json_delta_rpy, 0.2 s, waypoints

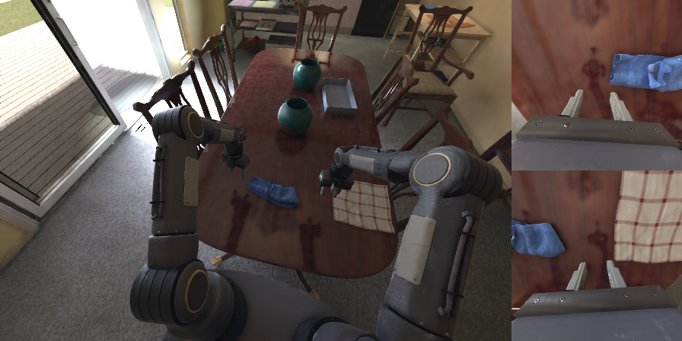R 568 -107 865, 1 1 -100, 17 -98 -1, 38. L 578 294 826, -1 -4 -100, -18 -98 4, 50. Base. Camera 46 25 1576, 59 20 -78, 32 -95 0

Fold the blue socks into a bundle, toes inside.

{"right": {"position": {"x": -4.1, "y": -71.2, "z": 4.2}, "rotation": {"roll": -0.3, "pitch": 0.4, "yaw": 0.0}}, "left": {"position": {"x": 10.1, "y": -22.9, "z": -13.9}, "rotation": {"roll": -1.1, "pitch": 0.2, "yaw": 0.0}}}
